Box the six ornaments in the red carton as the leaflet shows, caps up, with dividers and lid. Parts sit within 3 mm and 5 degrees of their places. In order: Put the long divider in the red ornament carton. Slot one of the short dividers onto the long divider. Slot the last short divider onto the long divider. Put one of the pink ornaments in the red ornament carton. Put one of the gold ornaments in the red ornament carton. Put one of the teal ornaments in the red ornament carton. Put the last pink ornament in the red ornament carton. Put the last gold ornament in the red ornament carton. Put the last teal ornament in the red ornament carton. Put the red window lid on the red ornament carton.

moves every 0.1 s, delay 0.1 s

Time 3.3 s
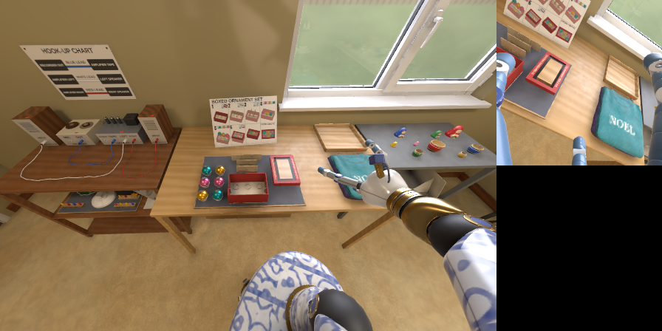C549 R572590326489541590599503511142t500418647i571541647m429541647e527541211

hold
B502503505
B507513517
B512525532
B517535546
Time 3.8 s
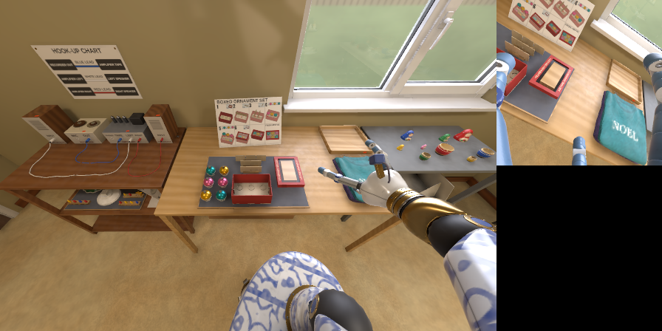C549 R572590326489541590599503511142t500418647i571541647m429541647e527541210

B521543557
B523548564
B524550566
B524549565
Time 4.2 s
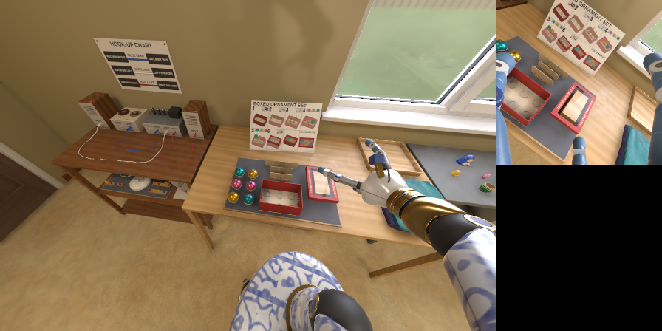C549 R572590326489541590599503511142t500418647i571541647m429541647e528541209

B521543557
B518537548
B513526534
B507513518
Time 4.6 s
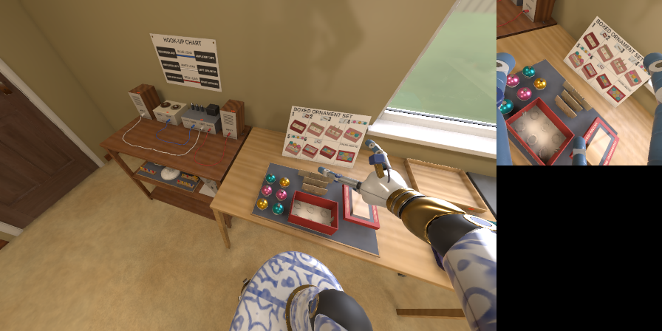C549 R572590326489542590599503511142t500418647i571541647m429541647e528540209

hold
hold
hold
R500501502
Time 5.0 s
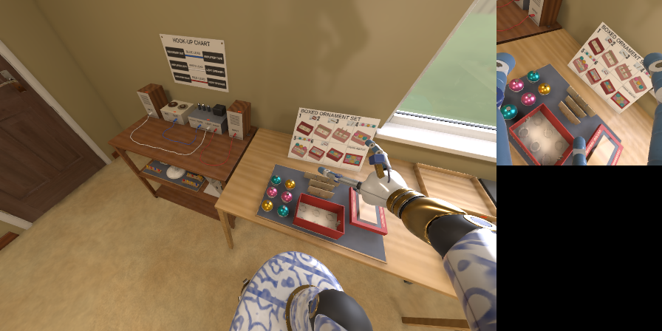C549 R572590326489541590599503511142t500418647i571541647m429541647e527541211

R503506505499497499500t500502501i497498501m503498501
R505512509499495499500t500510503i487493504m513493504
R506514512499494499500t500505500i496498500m504498500
R506514512498494498500i499499499m501499499
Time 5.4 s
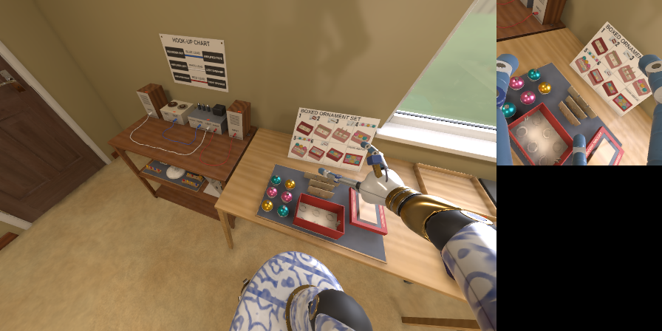C549 R573593329485543589599502516134t500424649i564537649m436537649e531538215

R506515512498494498500t500500498i502501497m498501497
R506515513498494499500t500502499i499499499m501499499
R506514512498494499500t500504499i497499499m503498499
R506514512499493498500t500505500i496498500m504498500
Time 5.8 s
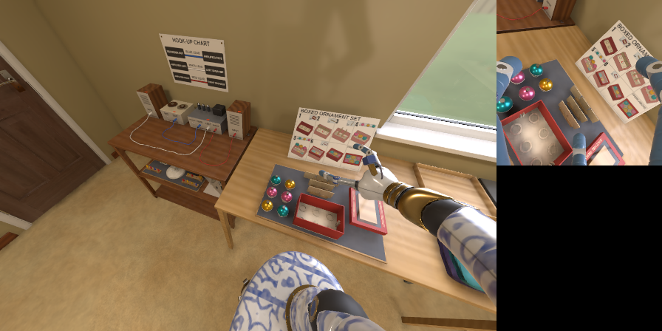C549 R576600335477546586597501525132t500426647i564537647m436537647e540533226

R506515512499493498500t500504500i496498500m504498500
R506515512498494499500t500503500i496497500m504498500
R505514512498494499500t500502500i496498500m504498500
R505514512499494498500t500502500i496498500m504498500
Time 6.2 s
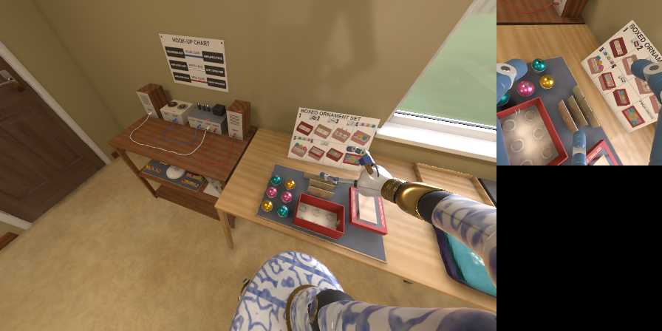C549 R578607340470548582594499535121t500431647i559534647m441534647e547531240

R506515513499494498500t500503500i496498500m504498500
R506514512498494499500t500506500i496497500m504497500
R506514512498494499500t500503500i496497500m504497500
R506514512498494498500t500505500i496497500m504497500
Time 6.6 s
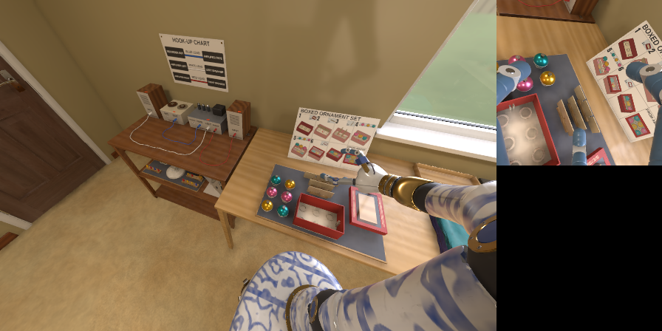C549 R580613345463551577590498544111t500436647i554531647m446531647e553532253

R506514512499494498500t500502500i496498500m504498500
R506514512499494499500t500505500i496498500m504498500
R507515513498494499500t500503500i496498500m504498500
R506515513498494498500t500506500i496498500m504498500
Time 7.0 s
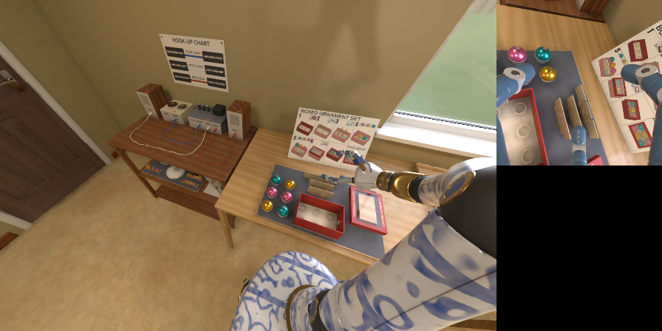C549 R583620351456554572585497553101t500440647i550529647m450529647e559535265

R506515512498494498500t500503500i496498500m504498500
R506514512499494498500t500505500i496497500m504498500
R506514512499494498500t500508500i496497500m504497500
R506514512498494499500t500505500i496497500m504497500
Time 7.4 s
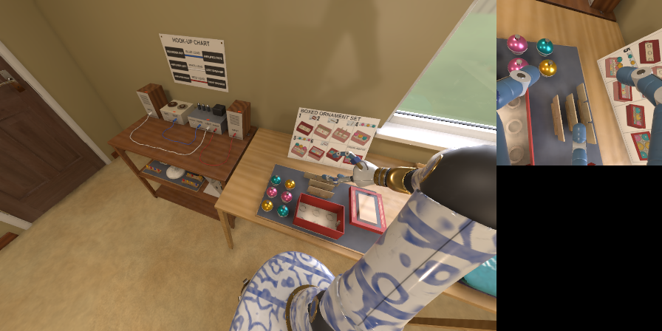C549 R585627356451557566579496561091t500445647i546526647m454526647e565539275

R506515513498494499500t500508500i495498500m504497500
R506515513499494498500t500504500i495498500m505498500
R506514512499494498500t500505500i495498500m505498500
R505514512498494498500t500505500i496497500m504498500
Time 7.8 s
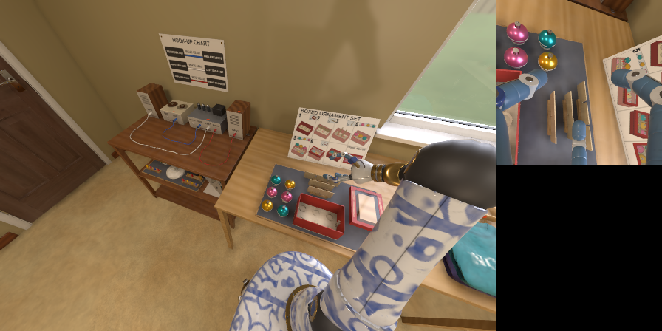C549 R588634362446560560572497569078t500453647i540523647m459523647e570545285

R506514513498494498500t500505500i496497500m504497500
R506514513499494498500t500505500i496497500m504497500
R506515512499495499500t500505500i496498500m504497500
R506515512499495499500t500505500i496498500m504498500
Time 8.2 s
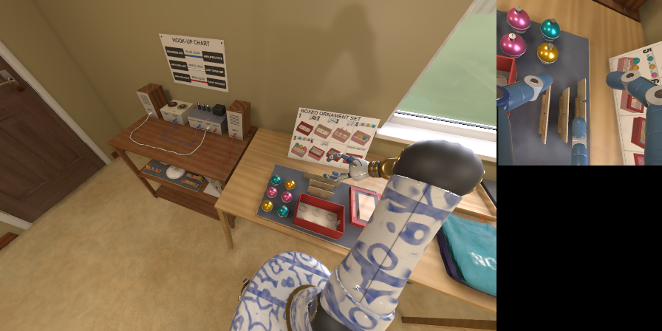C549 R590640367442562552565497576067t500459647i536520647m464521647e574552292

R506515512498494498500t500505500i495498500m505498500
R506514512498494498500t500505500i496498500m505498500
R506514513499494498500t500505500i496497500m505498500
R505514513499494498500t500505500i496497500m504497500
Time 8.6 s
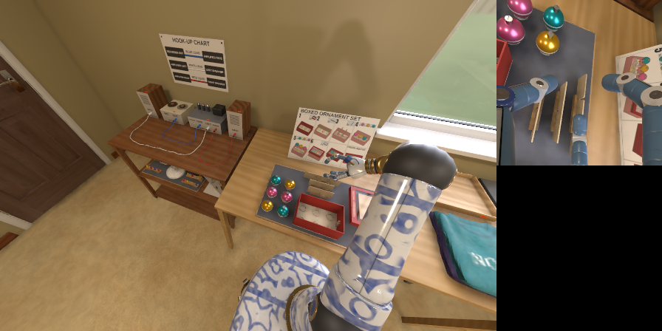C549 R593647372439565545557498582055t500465647i531518647m469518647e578560300

R505515513498494498500t500505500i496497500m504497500
R506515513498494498500t500505500i495498500m504497500
R506515512499494498500t500505500i495498500m504497500
R505514512499495499500t500505500i495498500m504498500
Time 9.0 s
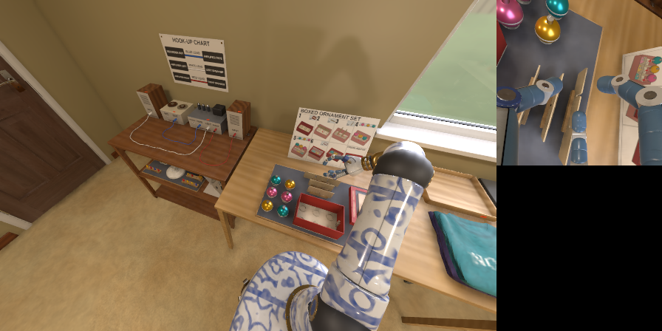C549 R595654378436568537549499587043t500471647i526515647m474515647e582570306

R505514513499494499500t500504500i496497500m505498500
R506515513499494498500t500505500i496497500m505498500
R506515513499495498500t500504500i496497500m504497500
R505513512499495498500t500504499i495497498m505497498
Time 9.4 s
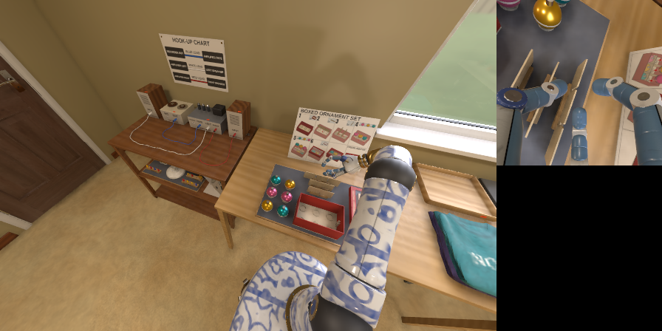C549 R597660383435570529540500592032t500477647i521512647m479512647e586582311

R503507507499497499500t500511495i485492493m514492493
Rt500502499i497498499m503498499
Rt500506498i493496497m507496497
Rt500494503i507504504m494504504
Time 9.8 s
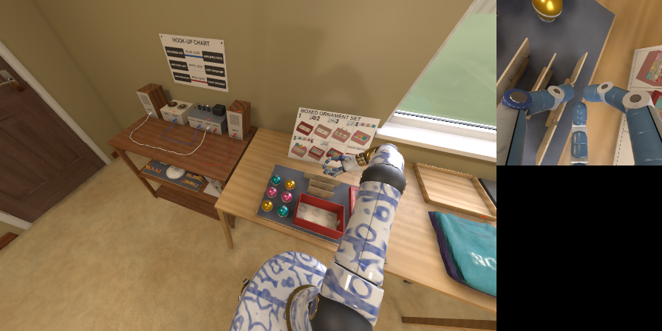C549 R598663386434571525537501593014t500484644i512507643m487507643e588590313

R500500500m495503503
hold
R499500500
hold
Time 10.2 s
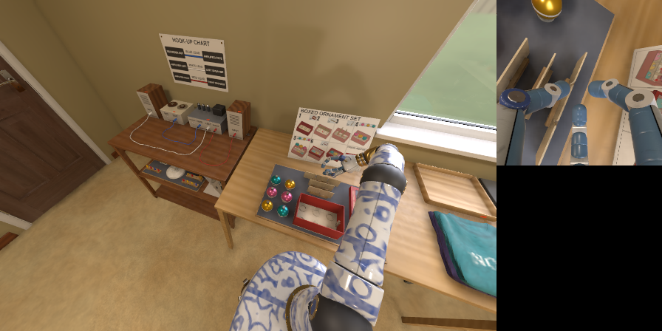C549 R598663386434571526537500593025t500479646i518510647m483510646e588590313

hold
hold
R497510502
R494521504501500500500t500501500i499500500
R495524504
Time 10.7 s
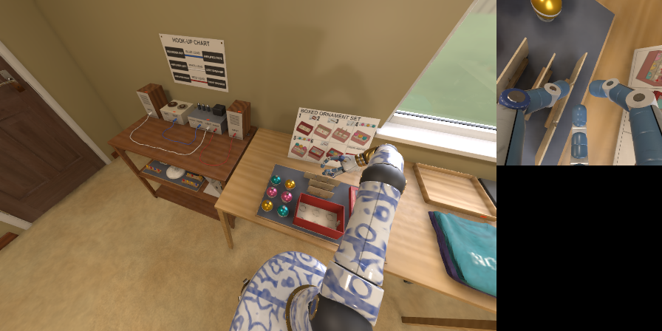C549 R598665386434571526537500593026t500479647i518511647m482510646e588591314

R496522502
R498520501t500504499i495497498m505497498
R499517500t500502500i498499500m502499500
R500509499t500505500i496497500m504498500
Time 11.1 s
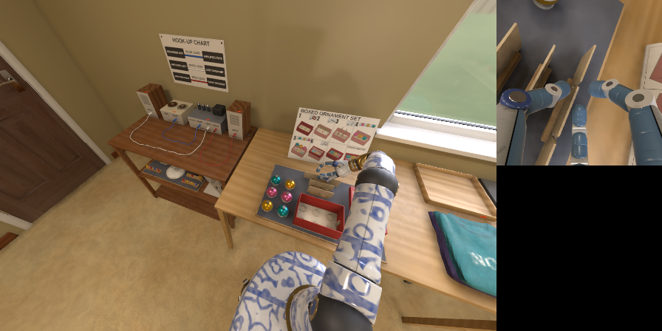C549 R596675387434571526537500593023t500481646i517510646m483510646e588596315

Rm502498501
R500499499t500504500i496498500m503498500
Rt500505500i496498500m504498500
Ri496498500m504498500
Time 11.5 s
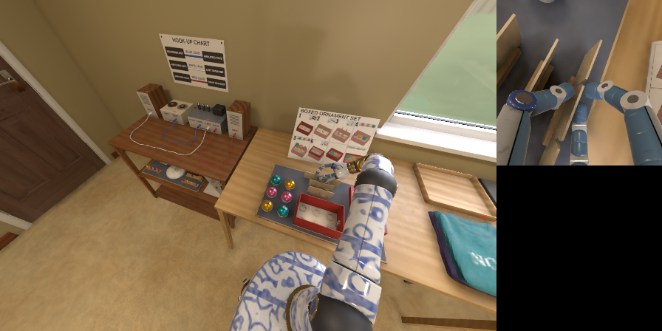C549 R596677387434571526537500593014t500485646i513507646m487508647e588597315

Rt500505500i496497500m504498500
Rt500505500i496497500m504497500
Rt500499500i495497500m504497500
Rt500499500i495497500m500499500
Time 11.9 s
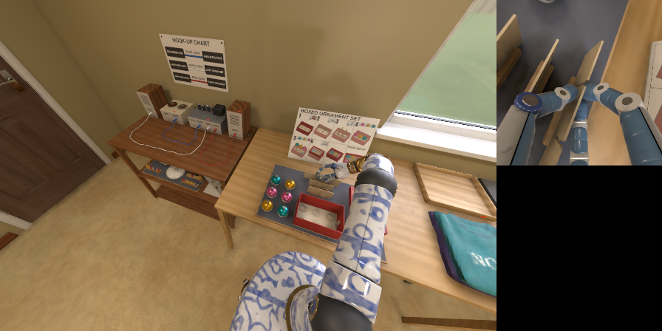C549 R596677387434571526537500593006t500490647i510506647m490506647e588597315

Rt500507497i493496496m506496496
R499499500t500519490i483489487m518489487
R500493500t500528482i473483475m529483475e496496501
R500483500t500529480i471481471m531481471
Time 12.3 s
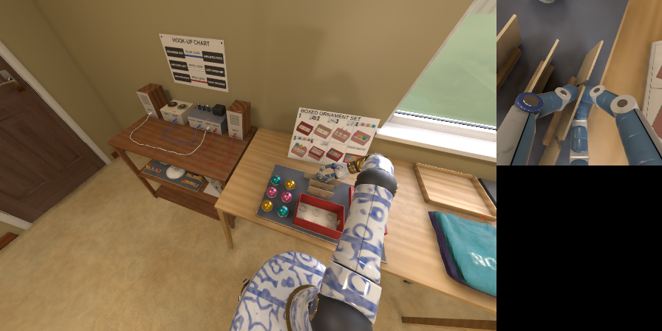C549 R596677387434571526537500593001t500491647i505505646m493505646e588597315

R500470500m530481472
R499459499i472481472m530482472
R496455491t500527481
R493458481
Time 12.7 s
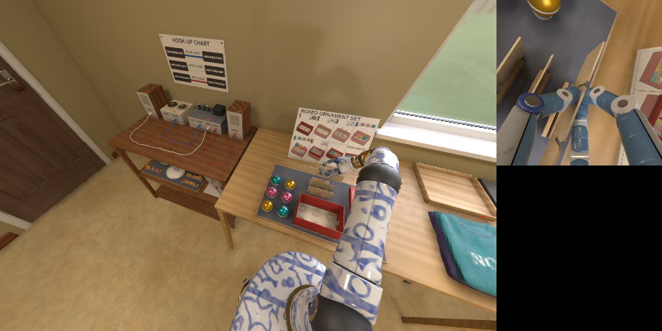C549 R595665387435571527537499593000t500492646i504505646m494504645e586589314

R488472468499500499500
R483489456e478456482
R481497451499499499500i473480473
R481500451498499498500
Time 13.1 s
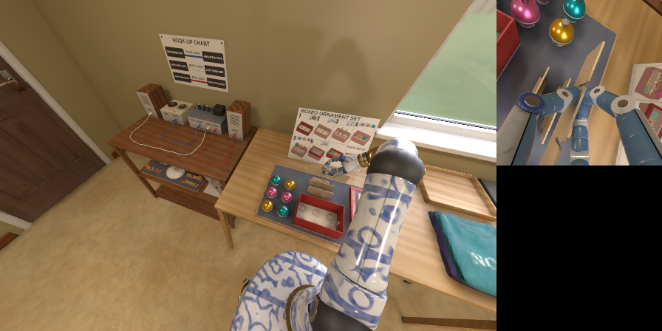C549 R590653374436572527538499593000t500492646i504505646m494504645e579569307

R481501450498499498500
R480501451
R480501451498498499500
R481501452498498498500
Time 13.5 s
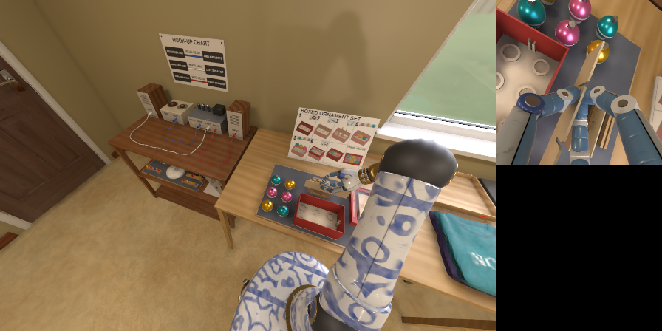C549 R582653352438574527538499592000t500492646i504504646m494504645e572554296

R484501460498499498500
R489501470e491489488
R494501484t499527481i473479473
hold
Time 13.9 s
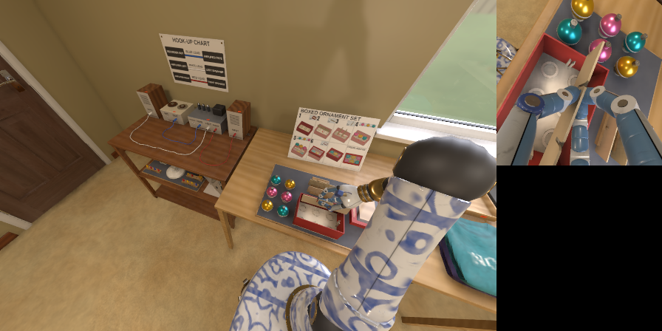C549 R575654335440576525537499593000t500492646i504504646m494504645e567546288

hold
hold
R501504500499499499500
R501507500
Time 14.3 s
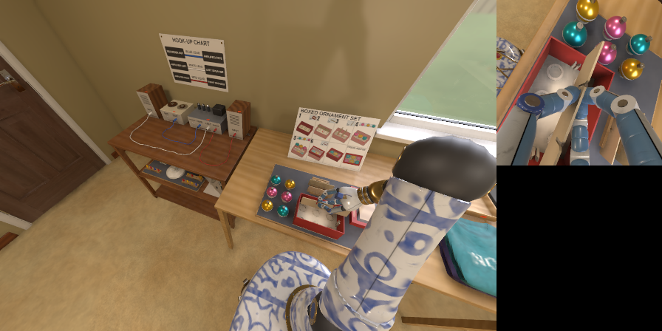C549 R574654333440576524537500593000t500492646i505504646m494504645e567546287

R501508500500499499500t499527481i474478473
R500507500
R498506500
R497505501
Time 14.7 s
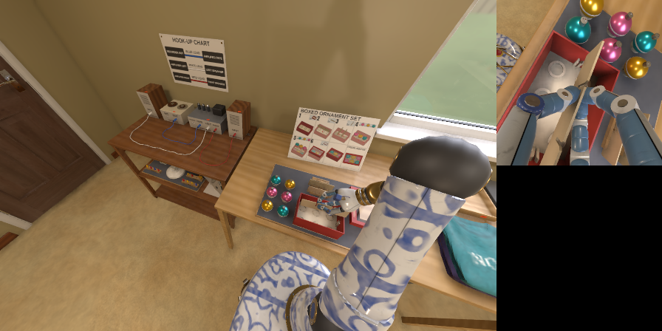C549 R575657333440577523535500594000t500492646i505504646m494504645e568547289

R498508501500500501500
R499512500501500502500
R501517499502500503500
R502521499502500504500t499527481i474477473
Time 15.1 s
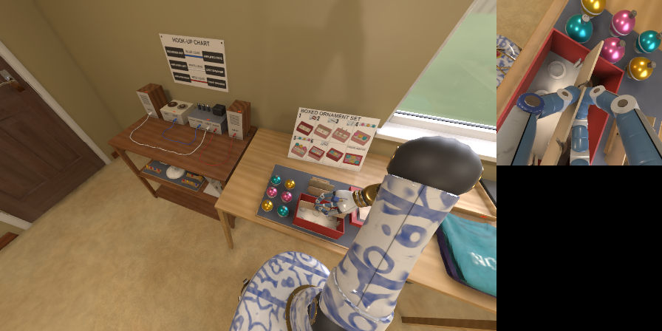C549 R574661334439576523535500594000t500492646i505504646m494504645e569549292

R502523499501500504500t499527481
R501523499501500503500t499527481
R501523499t499527481i475477473
R500522499t499527480
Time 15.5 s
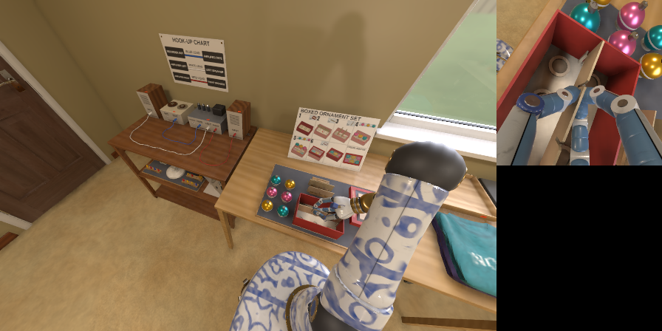C549 R574671333435572525535500594000t500492646i505504646m495504645e577557297

R500513500t498527480
R500504500t498527480
Rt498527480
Rt498527481
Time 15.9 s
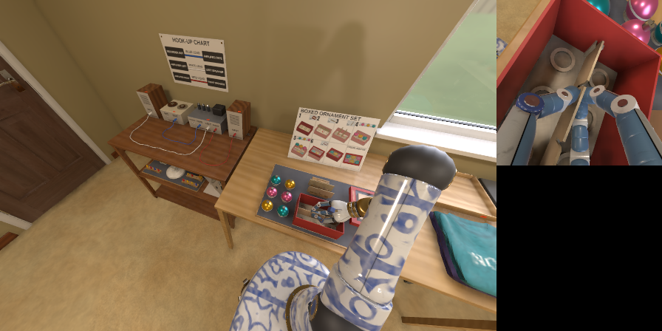C549 R574677333435571525536499593000t500492646i505504646m495504645e579561300

Rt499521487i478484482m523486481
Rt500508496i493493495m509495495
Rt500499500i501500500m499500500
Rt500499500i501500500m499500500
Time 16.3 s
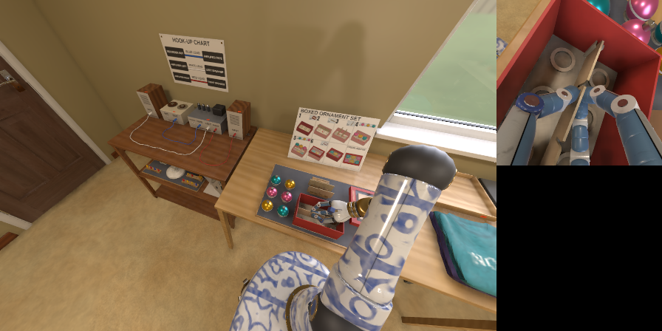C549 R574677333435572525536499593000t500491646i506504646m494505646e579561300

Rt500499499i501501499m499501499
Rt500499499i501501499m498501499
Rt500496500i505502500m496502500
Rt500495500i505502500m496502501
Ri505502501m496501501
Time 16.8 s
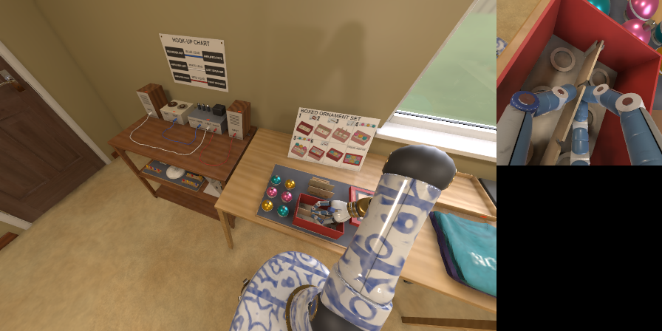C549 R574677333435572525536499593008t500487646i509507646m491507645e579561300

Rt500499500m497501501
hold
Ri501500500
hold
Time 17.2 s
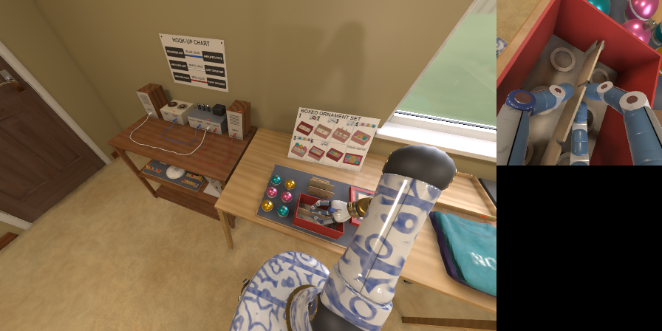C549 R574677333435572525536499593014t500485646i513508647m488508646e579561300

hold
R500487500
R500474501m499500500e487483490
R501463503499500499500e482478486
R502460509498500497500t500499500i501500500m498500500
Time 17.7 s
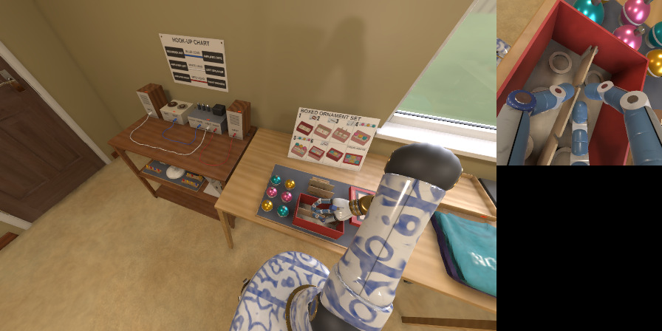C549 R574671333435572525536499593014t500485646i513508646m487508646e576557298

R506473522497500492500
R511492536495500487500t500498500i502501500m498501500
R512500543494501484500
R512503543494501483500t500498500i502501500
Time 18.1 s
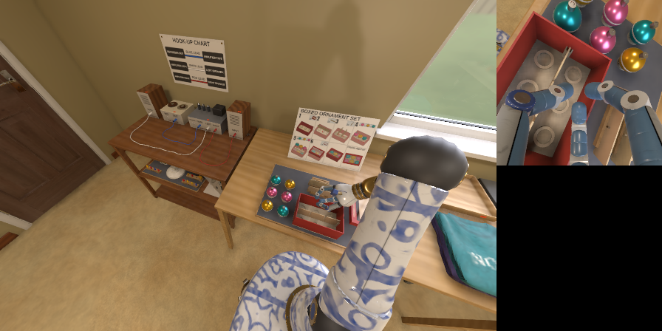C549 R578660343444580521535500594017t500484646i514508646m485508646e568551295

R512504542494500484500m499501500
R512505544495501484500t500498500i502501500m498501500e480518524
R512505544495501483500
R511504542495501483500
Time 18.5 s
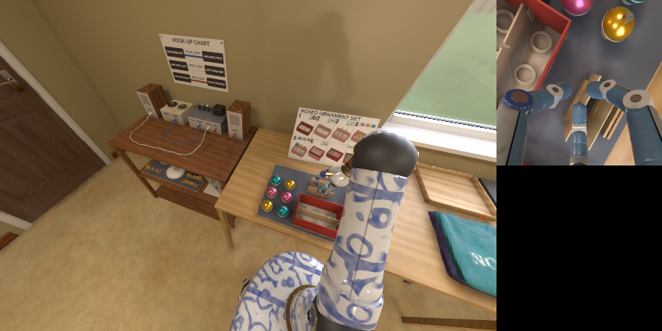C549 R583662361465593513536501593021t500482646i516509646m484509646e560557304

R510504535495500485500t500499500
R507503527496500489500
R504502515499501494500
hold
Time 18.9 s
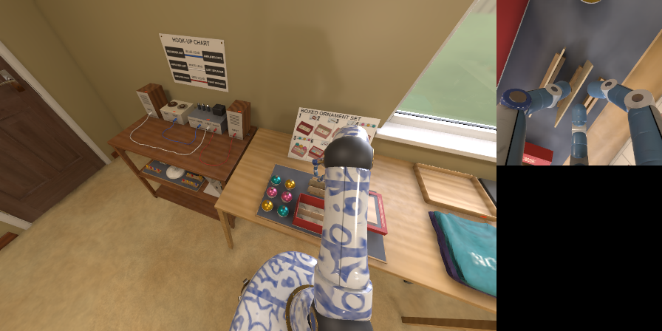C549 R588664376485599505536501593023t500480646i517510646m483510646e554567314

R500500500501500499500
hold
R500501500
R501508500
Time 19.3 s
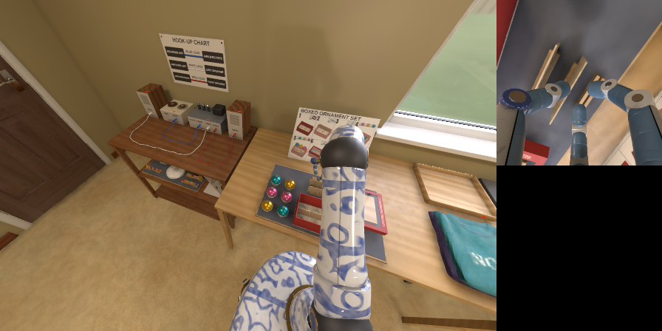C549 R588664378487599505537500593023t500480646i517510646m483510646e553568314

R501515500
R501518501t500503499i496498498m504498498
R501519501t500502500i499500500m501500500
R501518500t500503498i496497498m504498498
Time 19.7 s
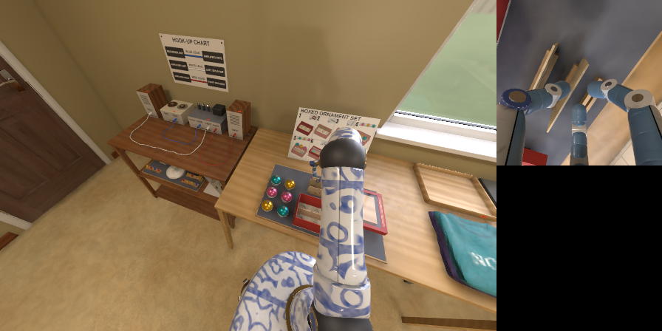C549 R588670378487599505537500593022t500481646i516509646m483509646e554570316

R500515500t500501501i500500501m500500501
R500509499t500503501i498498501m502499501
R499503498i498499501
Rt500505500i497498500m503498500
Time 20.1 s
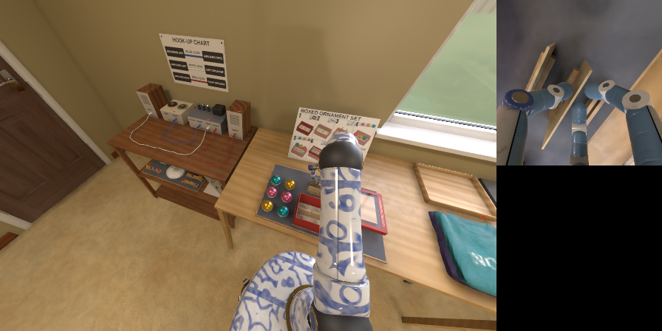C549 R589677378487599505537500593018t500483646i514508646m485509646e555573317

Rt500505500i496498500m504498500
Rt500505500i496498500m504498500
Rt500505500i496498500m504498500
Rt500501500i496497500m504497500
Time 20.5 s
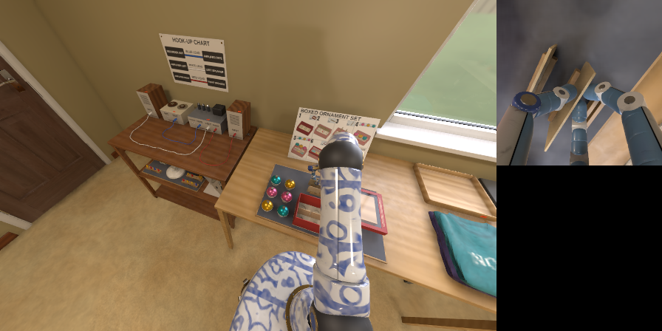C549 R588677377487599505537500593008t500489647i511506647m489507647e555573317

Ri495497500m504497500
Ri495497499m500500499
Rt500507497i493496496m507496496
R500498500t500518490i482489486m519489486
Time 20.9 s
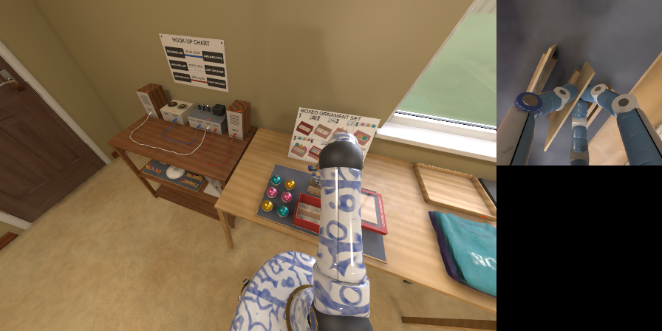C549 R588677377487599505537500593004t500489647i507505648m492505647e555573317

R500492500t500527482i472483474m529482475
R500484500t500528480i470481470m531481471
R500471500i471481472m530482472e494488494
R500461499500501500500t500527482i471482472
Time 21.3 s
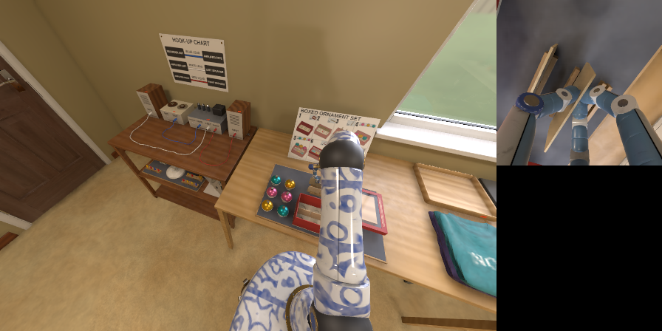C549 R588673377487599505537500593000t500492646i505504645m495504645e555571316

R500459495500505500500
R500463491500509500500t500526482
R499474487500513500500
R500485484500516500500
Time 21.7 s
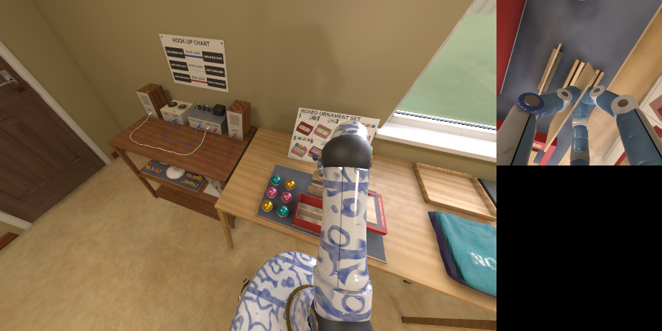C549 R588657376487599507543499590000t500492646i505504645m495504645e551563311

R500494483499517500500
R500497483499518500500
R499499484500518500500
R499500483500517500500
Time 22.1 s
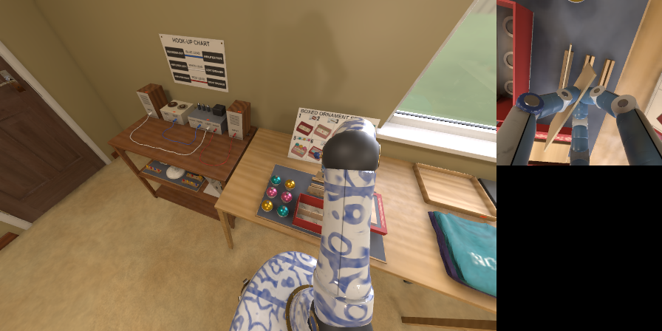C549 R588652368490599509565500576000t500492646i505504645m495504645e548556305

R500501483500517500500
R500501483500517500500
R500500483500518500500e489494492
R499500484500518500500
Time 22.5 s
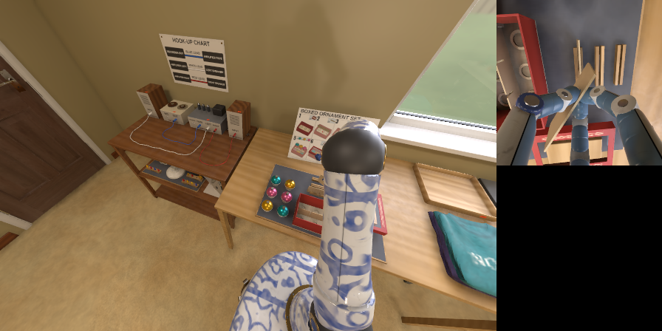C549 R588653361493599512583499556000t500492646i505504645m495504645e545552300

R499501484500517500500
R500501483500517500500
R499501483499517500500
R499501484499517500500
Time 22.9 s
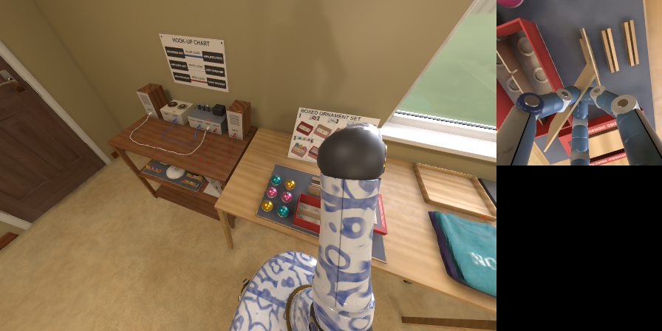C549 R588653354496599514595500531000t500492646i505504645m495504645e541549296

R499501484500517500500
R500500483500517500500
R500500483500517499500
R499501484500517500500
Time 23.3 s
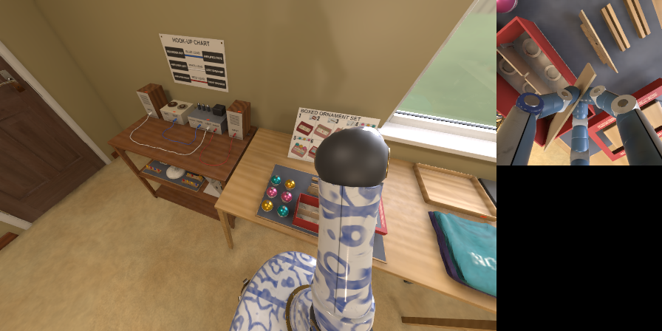C549 R588653346500599514600500504000t500492646i505504645m495504645e538546292

R499501484500518500500
R499501484499517500500
R499501484499517500500
R500501485500515500500
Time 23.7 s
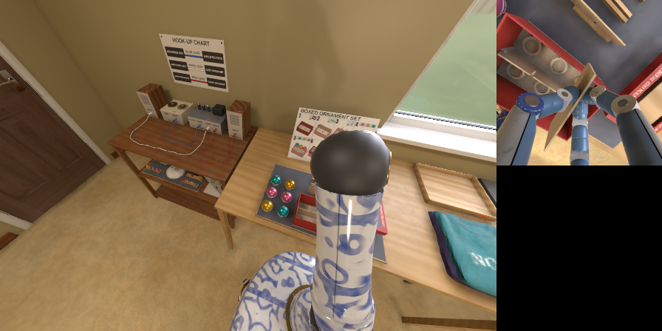C549 R588654339504599514597500477000t500492646i505504645m495504645e534544288

R500500491500509500500
hold
R500500500
hold
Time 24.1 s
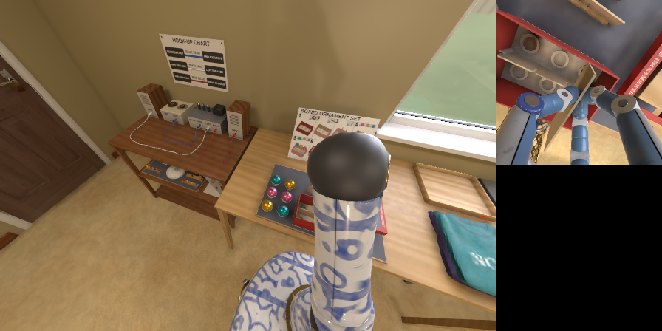C549 R588654335505599513593500463000t500492646i505504645m495504645e533543286

R500501500
R499504499498500501500
R498507498497499502500
R499505499
